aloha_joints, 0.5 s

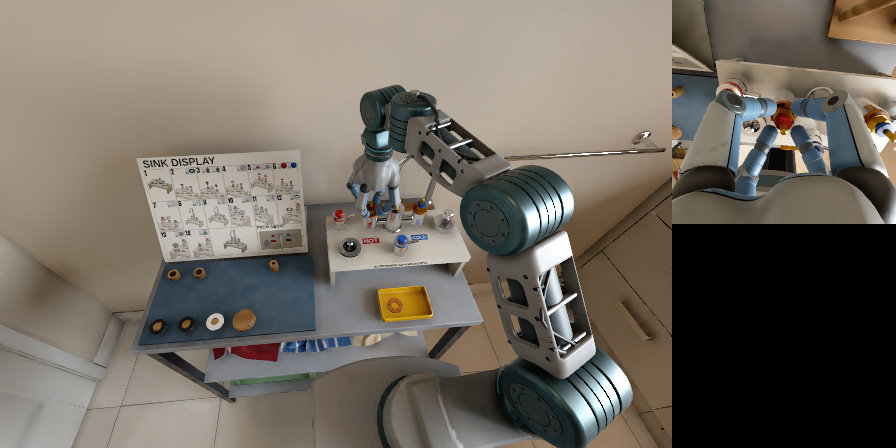R joints 86 -109 38 59 -1 83 153, 512 23 196, 0 0 -100, -64 -77 0, 33, tips 0 -26 157, 25 0 157, 0 26 157, -25 0 157. Torso joints 579. Base. Head -5 50. Camera 17 156 727, 64 -6 -77, -9 -100 0
[1.494, -1.897, 0.660, 1.029, -0.014, 1.453, 2.676, 0.20, 0.000, -0.026, 0.157, 0.025, 0.000, 0.157, 0.000, 0.026, 0.157, -0.025, 0.000, 0.157, 0.579, 0.000, 0.000, 0.000, -0.088, 0.873]

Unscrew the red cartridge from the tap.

[1.657, -2.053, 0.817, 0.762, 0.084, 1.561, 3.018, 0.13, 0.000, -0.019, 0.157, 0.019, 0.000, 0.157, 0.000, 0.019, 0.157, -0.018, 0.000, 0.157, 0.579, 0.000, 0.000, 0.000, -0.087, 0.873]
